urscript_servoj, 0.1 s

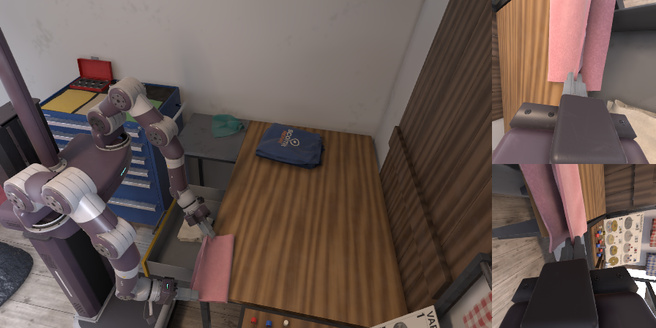R joints 13 71 59 62 -27 -79 -90, 475 -180 824, 88 26 -39, 40 0 91, 5. L joints -8 46 79 54 161 45 110, 463 78 828, 64 -33 -70, -74 1 -68, 3. Torso joints 839. Base. Camera 717 -688 1865, -12 76 -64, 98 18 3
servoj([0.2220, 1.2466, 1.0349, 1.0844, -0.4738, -1.3715, -1.5639]) # right
rq_move(240) # right
servoj([-0.1423, 0.7953, 1.3854, 0.9489, 2.8019, 0.7915, 1.9164]) # left
rq_move(247) # left
set_torso([0.839])
set_base([0.000, 0.000, 0.0000])

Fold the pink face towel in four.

servoj([0.2184, 1.2369, 1.0367, 1.0866, -0.4710, -1.3664, -1.5603]) # right
rq_move(211) # right
servoj([-0.1404, 0.7746, 1.4300, 0.8949, 2.7901, 0.7636, 1.9308]) # left
rq_move(207) # left
set_torso([0.841])
